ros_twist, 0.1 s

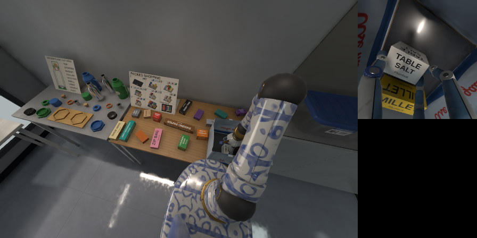R 394 -80 69, 2 0 -100, 100 1 2, 63, tips 0 -77 150, 14 15 149, -14 15 149. Base. Camera 10 169 847, 55 14 -83, 26 -97 0

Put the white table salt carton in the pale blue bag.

twist: {linear: {x: -0.002, y: 0.000, z: -0.005}, angular: {x: 0.00, y: 0.00, z: 0.00}}
gripper: {position: 0.048}
thumb: {thumb_x: 0.000, thumb_y: 0.000, thumb_z: 0.000}
index: {index_x: 0.000, index_y: 0.000, index_z: 0.000}
middle: {middle_x: 0.000, middle_y: 0.000, middle_z: 0.000}
cmd_vel: {linear: {x: 0.000, y: 0.000}, angular: {z: 0.00}}
